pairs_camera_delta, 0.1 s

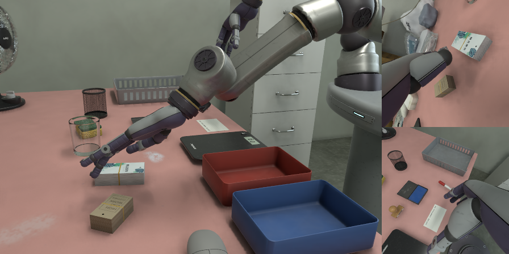R 112 -244 1067, -23 97 -10, -33 2 94, 106, tips 16 -12 136, 28 115 137, 5 116 138, -18 116 134. L -88 103 660, -6 100 -6, 99 6 -11, 38, tips 61 -101 75, 33 -159 105, 6 -152 127, -22 -162 104. Camera 373, 1 -94 -33

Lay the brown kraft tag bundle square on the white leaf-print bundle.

R: position x=+0 y=+0 z=+0 | L: position x=-14 y=-4 z=-2 rotation rx=-8.5 ry=+1.0 rz=-0.2 grip=+1 thumb thumb_x=+1 thumb_y=+0 thumb_z=+0 index index_x=+0 index_y=+1 index_z=+0 middle middle_x=+0 middle_y=+0 middle_z=+0 ring ring_x=+0 ring_y=+0 ring_z=+0
